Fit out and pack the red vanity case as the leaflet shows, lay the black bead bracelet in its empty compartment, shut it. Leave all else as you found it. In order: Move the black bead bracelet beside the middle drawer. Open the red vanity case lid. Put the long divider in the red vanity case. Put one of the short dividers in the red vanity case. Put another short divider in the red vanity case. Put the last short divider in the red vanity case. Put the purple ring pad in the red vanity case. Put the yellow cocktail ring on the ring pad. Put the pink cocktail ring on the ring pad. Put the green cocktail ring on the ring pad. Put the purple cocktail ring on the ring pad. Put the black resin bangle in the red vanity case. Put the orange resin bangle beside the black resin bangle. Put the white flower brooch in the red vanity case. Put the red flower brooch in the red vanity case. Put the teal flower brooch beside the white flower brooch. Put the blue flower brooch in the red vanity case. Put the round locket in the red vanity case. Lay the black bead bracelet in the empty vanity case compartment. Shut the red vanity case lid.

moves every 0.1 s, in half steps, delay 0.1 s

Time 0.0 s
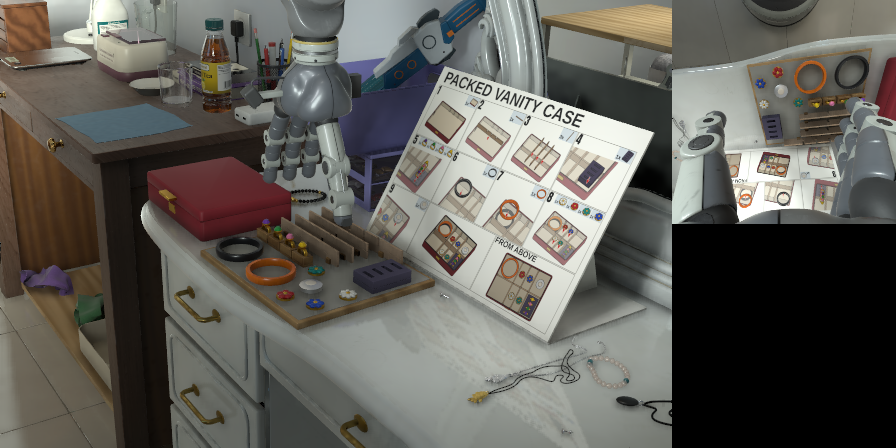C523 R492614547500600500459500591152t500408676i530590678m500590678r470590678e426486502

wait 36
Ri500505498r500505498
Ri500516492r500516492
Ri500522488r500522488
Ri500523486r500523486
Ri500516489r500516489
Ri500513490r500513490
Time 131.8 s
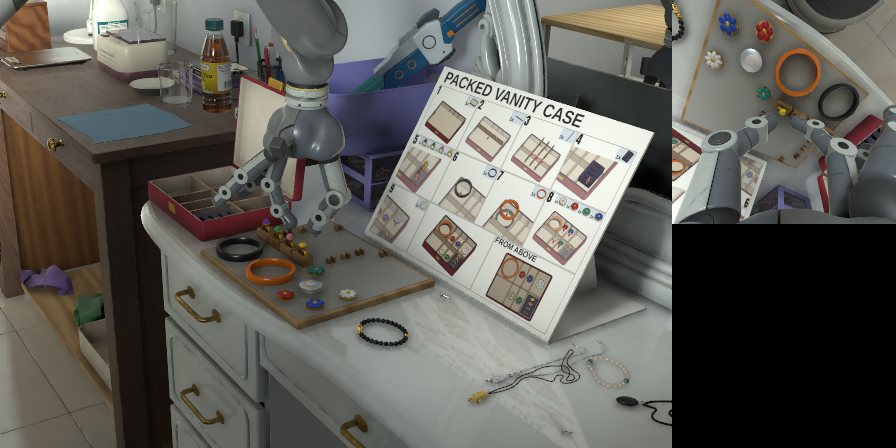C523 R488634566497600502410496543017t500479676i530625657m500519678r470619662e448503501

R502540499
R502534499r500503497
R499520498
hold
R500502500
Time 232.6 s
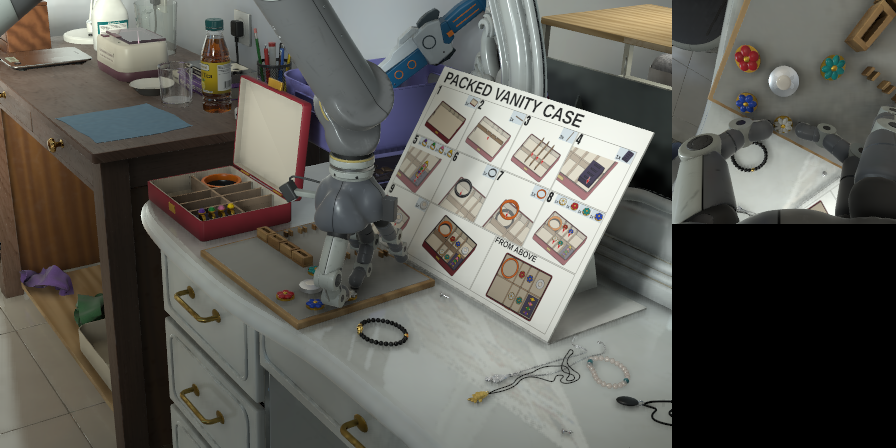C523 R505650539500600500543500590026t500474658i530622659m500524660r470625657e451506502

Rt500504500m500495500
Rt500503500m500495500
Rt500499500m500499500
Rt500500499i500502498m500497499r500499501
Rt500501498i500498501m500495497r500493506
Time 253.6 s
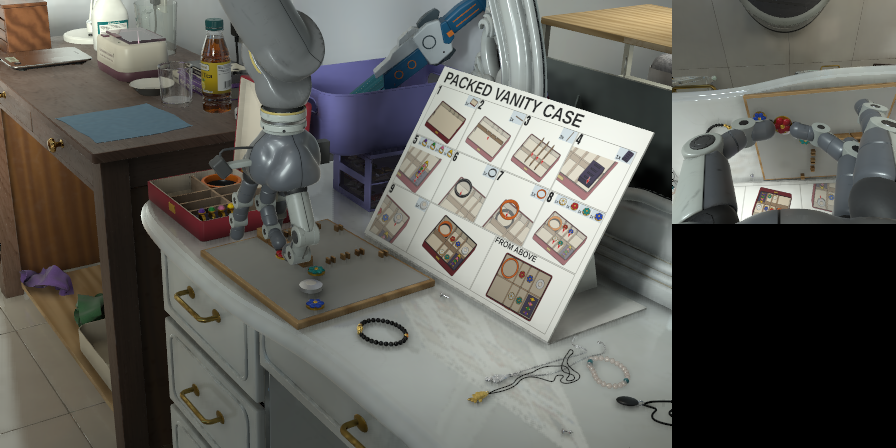C523 R481634542499600501454499589017t500477658i530600674m500518660r470600674e437491495

R475498595504494502500
R475498595505494504500
R476498596504494502500
R475498595504494502500
R474496597507494503500
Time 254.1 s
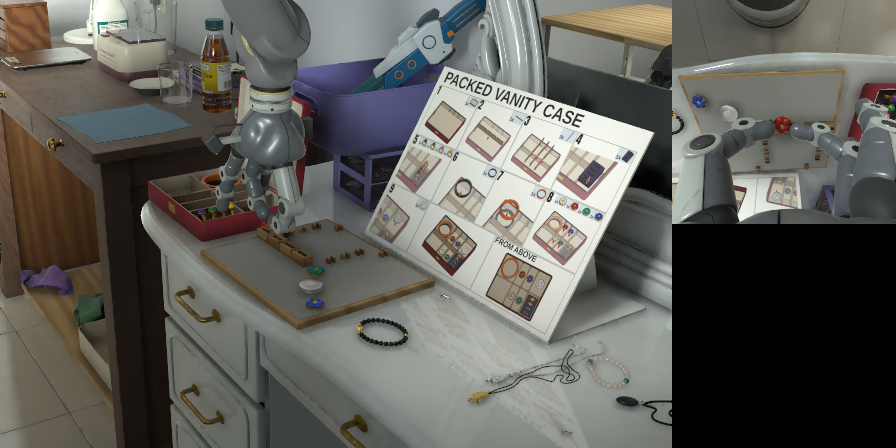C523 R475634566497600503450496586017t500477658i530600674m500518660r470600674e439495505

R476498596507494503500
R476498596504494502500
R475498595504492502500
R475498595506492501500
R475498595506494501500
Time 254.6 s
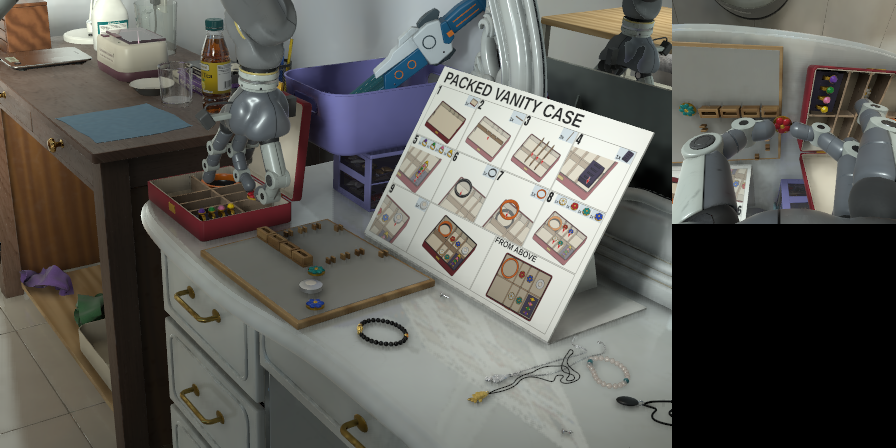C523 R467633596494600507444491582017t500477658i530600674m500518660r470600674e440505521

R474496597507494503500
R476496596507494503500
R477498593504494502500
R476508589504494502500
R479520580506494501500
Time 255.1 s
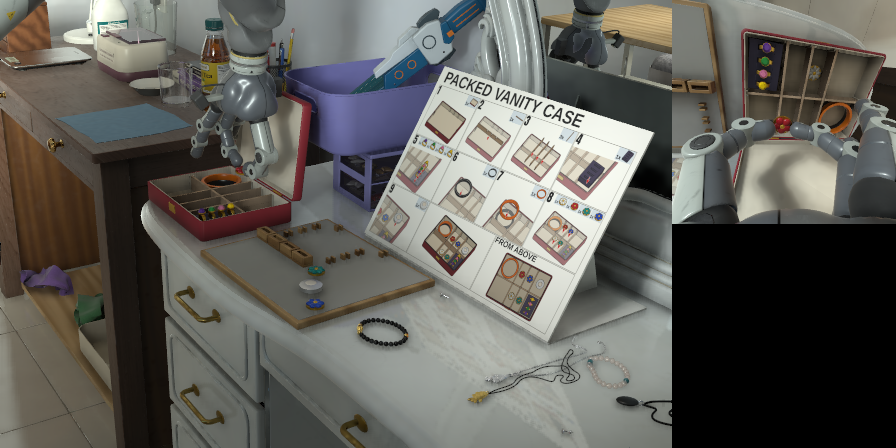C523 R460632623491599510440486578017t500477658i530600674m500518660r470600674e439517536

R488536550
R495544518
R499530503
hold
hold
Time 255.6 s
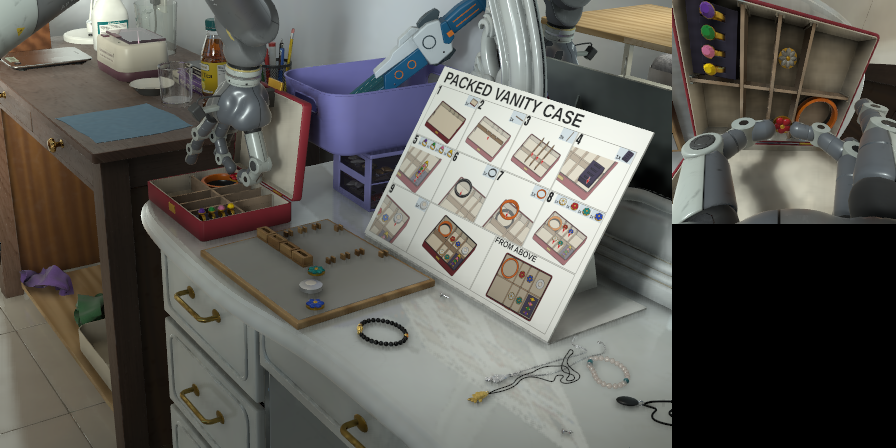C523 R458641632490599512438485577017t500477658i530600674m500518660r470601674e440524541

hold
hold
hold
R500500500
hold
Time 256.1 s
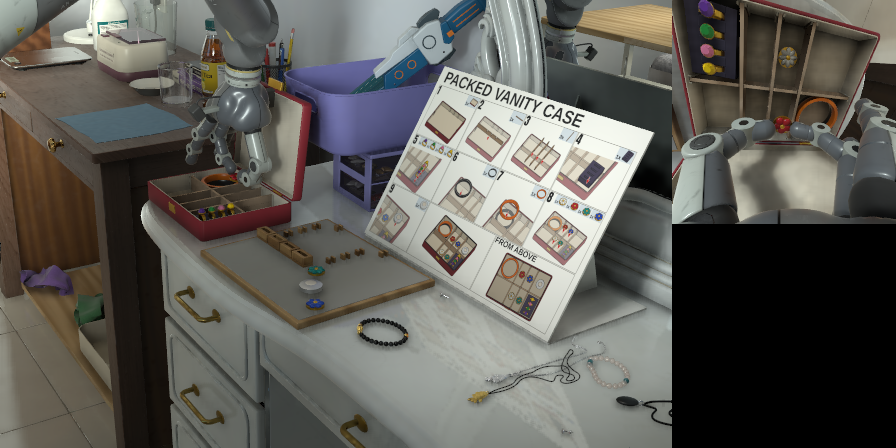C523 R457641632490599512438485577017t500477658i530600674m500518660r470601674e440524541

hold
hold
hold
hold
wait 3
R500514500
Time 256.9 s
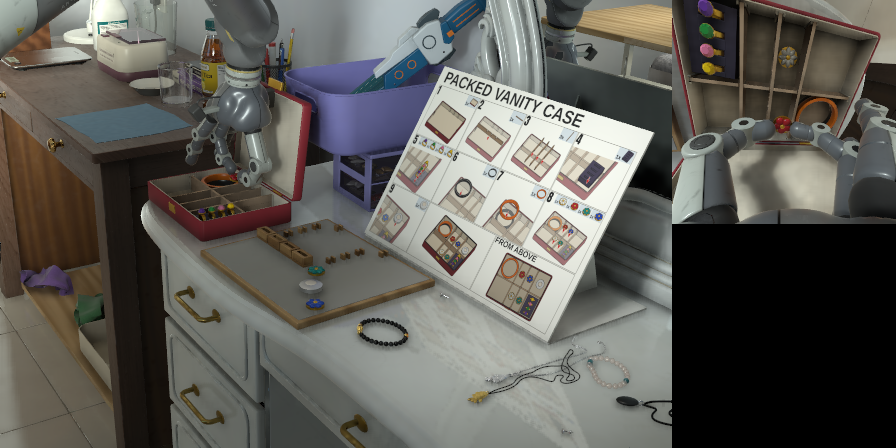C523 R458641632490599512438485577017t500477658i530600674m500518660r470601674e440524541

R499524498
R502518499
R502504499
hold
hold
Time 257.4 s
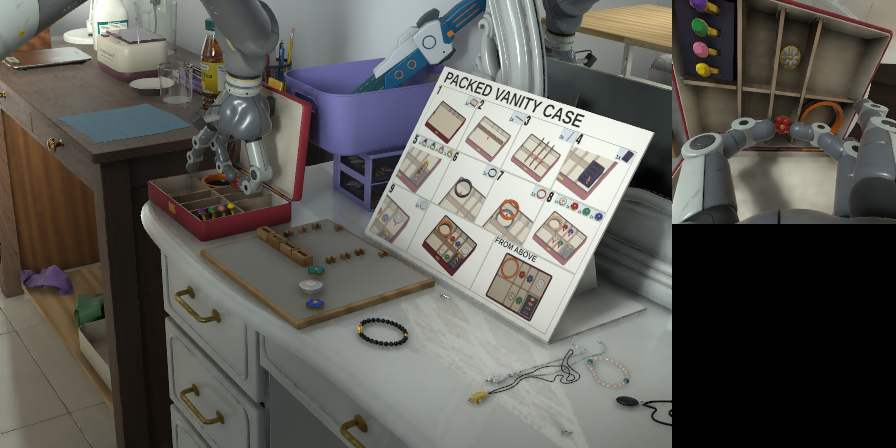C523 R458644632490599512438485577017t500477658i530600674m500518660r470601674e440526542

R500500500
hold
hold
hold
hold
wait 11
